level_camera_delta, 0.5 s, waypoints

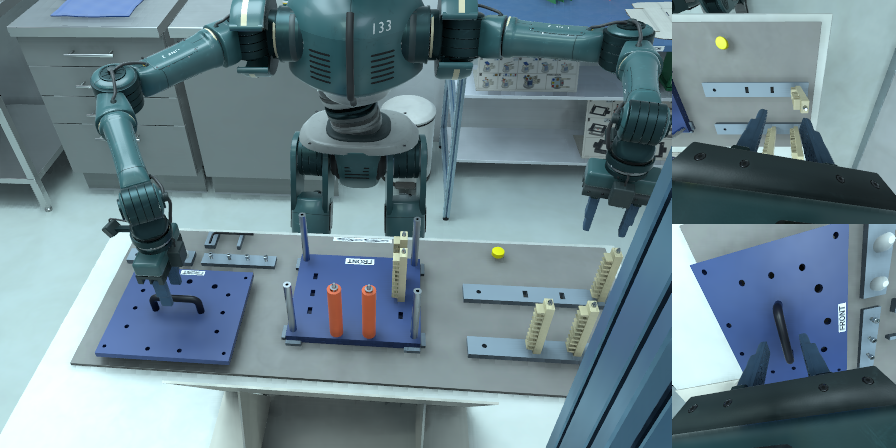R -339 804 723, 0 100 0, 9 0 100, 42. L 441 696 748, 0 100 0, 95 0 -33, 47. Base. Camera 901, -3 67 74, 100 4 0

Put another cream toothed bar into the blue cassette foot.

R500500500 L530582495500475500500 B500500500
